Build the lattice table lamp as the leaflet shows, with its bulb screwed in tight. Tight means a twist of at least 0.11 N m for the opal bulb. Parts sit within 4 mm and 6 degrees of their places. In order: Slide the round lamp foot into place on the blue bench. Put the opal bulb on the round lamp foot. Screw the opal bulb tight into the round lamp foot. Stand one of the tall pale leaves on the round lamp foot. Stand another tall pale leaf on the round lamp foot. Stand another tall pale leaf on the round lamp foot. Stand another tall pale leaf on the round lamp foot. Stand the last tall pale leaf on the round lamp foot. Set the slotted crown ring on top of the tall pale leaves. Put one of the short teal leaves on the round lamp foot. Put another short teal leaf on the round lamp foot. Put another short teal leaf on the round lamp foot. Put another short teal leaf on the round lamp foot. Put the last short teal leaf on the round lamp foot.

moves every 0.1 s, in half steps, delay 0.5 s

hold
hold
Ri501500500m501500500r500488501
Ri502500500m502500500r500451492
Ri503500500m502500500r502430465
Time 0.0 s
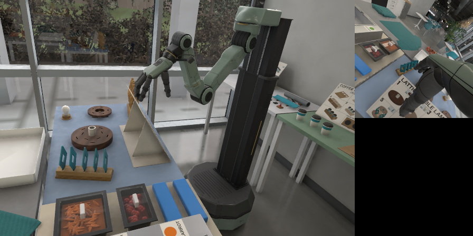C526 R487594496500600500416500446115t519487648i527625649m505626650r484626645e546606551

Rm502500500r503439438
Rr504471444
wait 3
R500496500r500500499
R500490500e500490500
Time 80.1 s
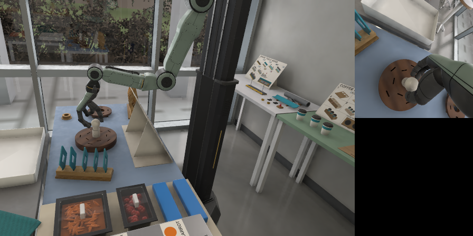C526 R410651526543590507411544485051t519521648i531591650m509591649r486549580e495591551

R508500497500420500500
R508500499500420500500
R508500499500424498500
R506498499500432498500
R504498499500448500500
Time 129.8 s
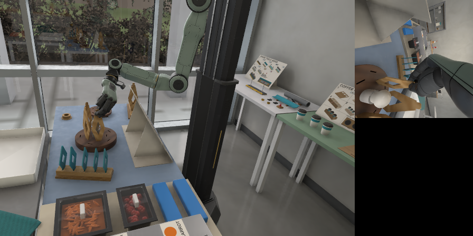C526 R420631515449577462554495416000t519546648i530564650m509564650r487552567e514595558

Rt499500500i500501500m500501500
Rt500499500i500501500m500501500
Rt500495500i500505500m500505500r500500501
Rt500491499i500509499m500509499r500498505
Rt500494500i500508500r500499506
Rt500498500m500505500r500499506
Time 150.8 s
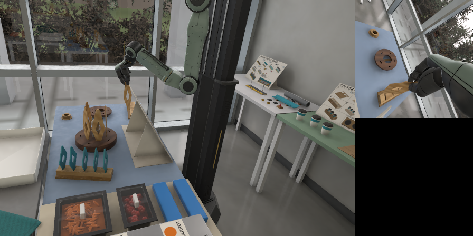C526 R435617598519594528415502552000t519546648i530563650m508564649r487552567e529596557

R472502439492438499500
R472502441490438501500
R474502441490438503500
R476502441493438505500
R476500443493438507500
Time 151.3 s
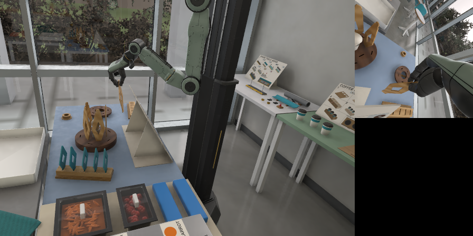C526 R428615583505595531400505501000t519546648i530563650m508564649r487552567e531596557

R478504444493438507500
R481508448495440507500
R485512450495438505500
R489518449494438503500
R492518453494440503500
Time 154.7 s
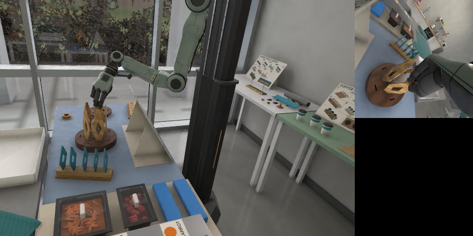C526 R414631539470595496490493401003t519543649i530565650m508566650r487552567e512595560

Rt500489500i500512500m500512500r500498508
Rt500489500i501511500m500512500
Rt501489500i500511500m500511500r500500504
Rt501488500i500511500m500511500
Rt500488500i500512500m500511500
Rt500492500m500508500
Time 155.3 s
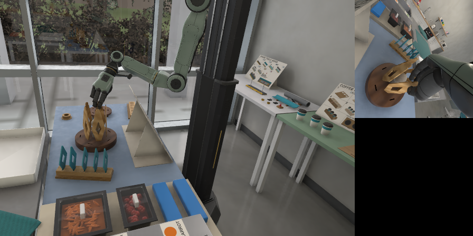C526 R414631539470595496490493401023t519534649i530576650m508576650r487549573e512595560

hold
Rt500499500
hold
hold
hold
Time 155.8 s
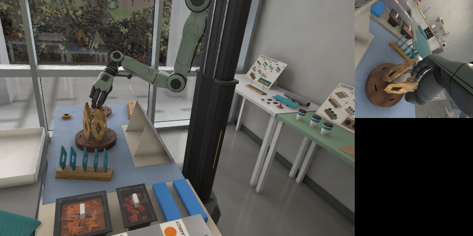C526 R414631539470595496490493401061t519515649i531596650m508596650r487548580e512595560

hold
R500496500
R504478499
R506458499
R508450499
R508452501
R503464508496506501500
R494478517492512503500
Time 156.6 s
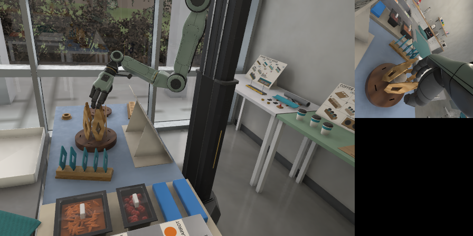C526 R414629539470595496490493401066t519513649i531598650m508598650r487548580e512595560

R482486533487520508500
R473492550485528508500
R459512570488536502500
R449534584491540495500
R447548588496538488500
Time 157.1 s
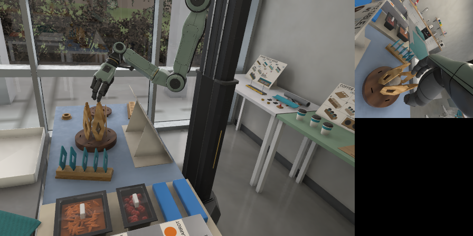C526 R415618540468595495486490402066t519513649i531598650m508598650r487548580e512595560

R452554589500538486500
R460560590502538486500
R468564593504540485500
R480566592506542487500
R492568590508544487500
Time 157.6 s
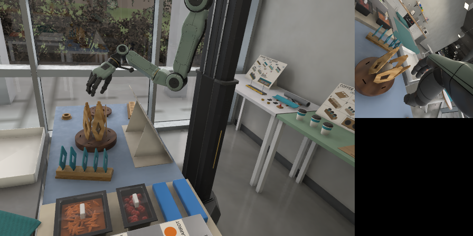C526 R403623560468595496455481413066t519513649i531598650m508598650r487548580e509594563

R502572589509546489500
R512572587511546492500
R525570583514546496500
R533566576514544498500
R532552558512536498500
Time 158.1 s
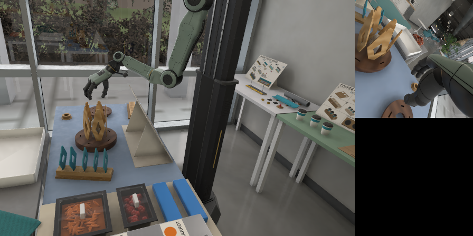C526 R397639583481598506426490434066t519513649i531598650m508598650r487548580e504593567

R523534537510524501500
R512518516506512501500
R505506503
hold
hold
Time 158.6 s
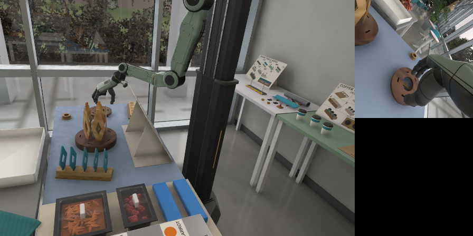C526 R403659608494598520404500473066t519513649i531598650m508598650r487548580e509594567

R500518500
R500536500
R500538500
R498534502
R498532502
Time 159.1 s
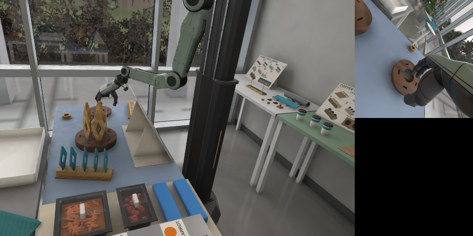C526 R405661611495597523402500478066t519513649i531598650m508598650r487548580e511594566

R500528502
R502516502
hold
R500500500
hold
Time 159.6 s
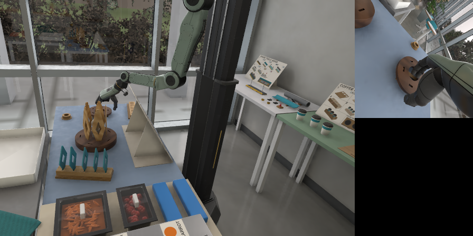C526 R405670611495597523402500478066t519513649i531598650m508598650r487548580e509594567

Rt500502500i500498500m500499500
Rt500506500i500495500m500495500
hold
Ri500495500m500495500
Rt500504500i500495500m500495500
Rt500504500i500495500m500495500
Rt500504500i500495500m500495500
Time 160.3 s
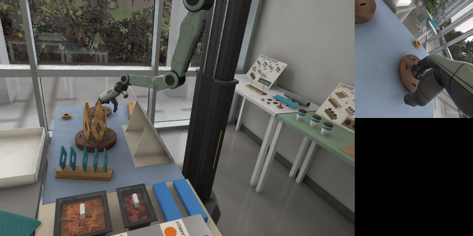C526 R405673611495597523402500478063t519515649i531597650m508597650r487548580e508594568

Rt500504500i500495500m500495500
Rt500504500i500495500m500495500
Rt500499500i500495500m500501500
Rt500499500i500495500m500501500
Rt500506499i500498499m500497499
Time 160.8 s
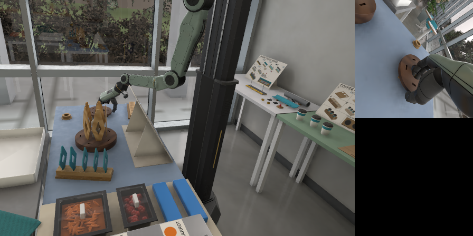C526 R405673611495597523402500478048t519522649i531589650m508589650r487548580e508594568

Rt501517497i499495499m500492498r500500497
Rt502527494i499491497m500488496r500500496
R500496500t502527493i499488497m499488496
R500482500t502526494i499487497m499487496r500500497
R500466500r500500497
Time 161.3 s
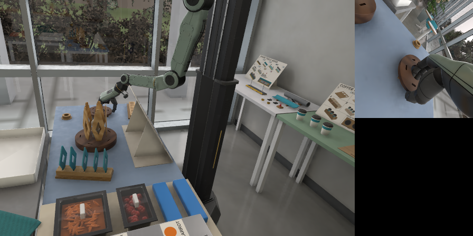C526 R405673611495597523402500478045t519522649i531583650m508587650r487548580e508594568

R500460498r500500497
R500464498r500500497
R500478500r500501497
hold
Rr500501497
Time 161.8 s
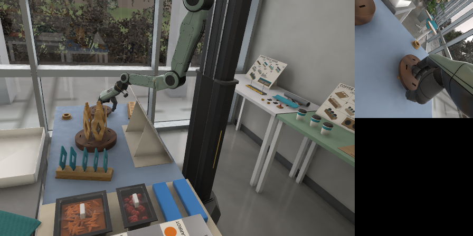C526 R405669611495597523402500478041t519525648i531584650m508586649r487549574e509594567

hold
R500496500
R495480495r500502498
R490460485498500502500
R480440468493498505500
R473428451489498506500
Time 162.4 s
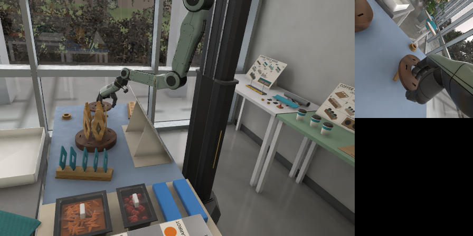C526 R405665611495597523402500478041t519525648i531584650m508586649r487550570e510594566

R473418437489494506500
R480414426491486505500
R491418416493476505500
R502424409495468505500
R514428407499460506500
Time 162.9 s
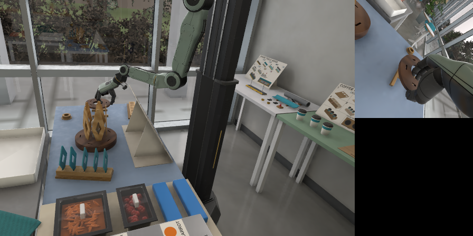C526 R401654606492598520403497478041t520525648i531584650m508586649r487552567e510594565

R522432406501452508500
R531434405503448508500
R537438404505444509500
R541450404505440509500
R544462405507438505500
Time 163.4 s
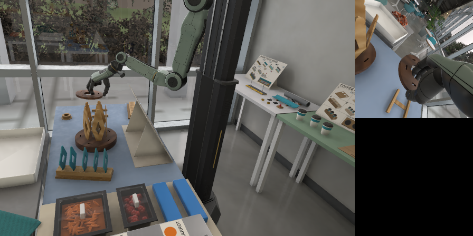C526 R398632583484598512410491458041t520525648i531584650m508586649r487552567e512595563

R540482412508440499500
R531504419509442493500
R520520437509454489500
R508526458508470487500
R503518479503484492500
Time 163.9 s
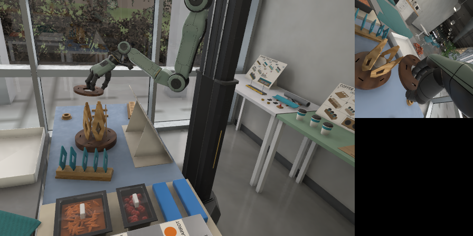C526 R406616559472596507439488422041t520525648i531584650m508586649r487552567e514595561

hold
hold
hold
R502514498500502498500
R503526495
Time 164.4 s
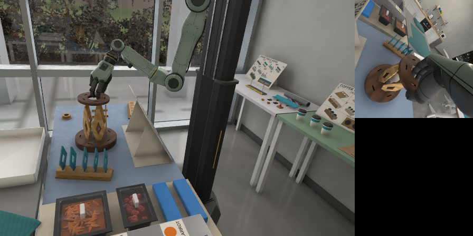C526 R413618539476597504481500402041t519525648i531584650m508586649r487552567e507594559

R504524497
R502518500
R500514500
R500514500
R502516500
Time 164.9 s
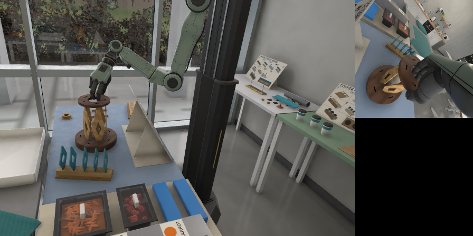C526 R414619539477597504481499402041t520525648i531584650m508586649r487552567e507594559

R502514500
R500508500
hold
hold
R500502500t501513498i499493499m500493499
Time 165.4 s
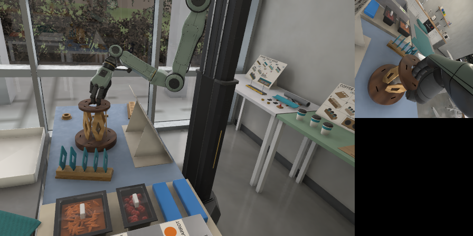C526 R414626539477597504481499402041t520525648i531584650m508586649r487552567e510595559

Rt501500500i500499500m500499500
Rt500499500i500501500m500501500
hold
Rt500500499i500501500m500501500
Rt500499500i500501500m500501500
Rt500496500i500506500m500505500r500500501
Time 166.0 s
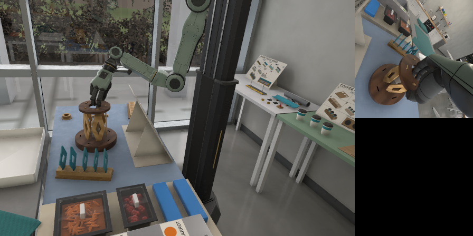C526 R414627539477597504481499402041t519525649i531584650m508586650r487552567e510595559

Rt500492500i500511500m500509500r500498506
Rt500494500i500509500m500507500r500497508
Rt500497500r500497508
Rr500499506
Rt500501500r500500504
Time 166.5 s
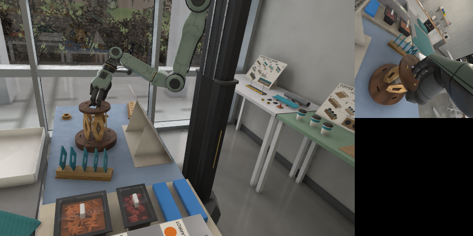C526 R414627539477597503481499402046t519522648i531586650m508588650r487552567e510595559

R500488500r500500503
R500468500
R500456500
R500458500
R500468500
